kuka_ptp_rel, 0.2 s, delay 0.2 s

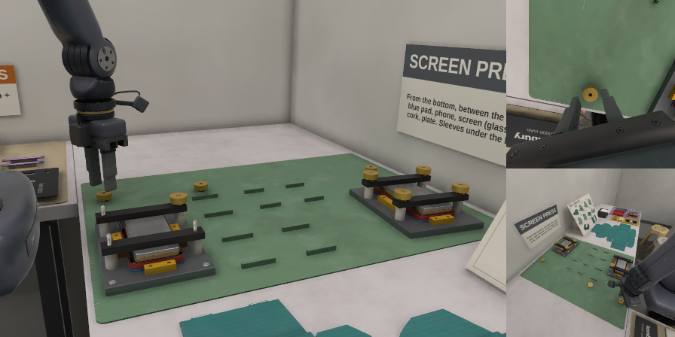R joints -41 33 121 0 26 12, 281 193 38, 0 0 -100, 49 -87 0, 36. Torso joints 523. Base. Camera 236 -635 320, 37 88 -31, 92 -38 1

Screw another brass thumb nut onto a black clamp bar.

PTP_REL {A1 0.12, A2 0.86, A3 0.00, A4 -0.01, A5 -0.86, A6 -0.11}
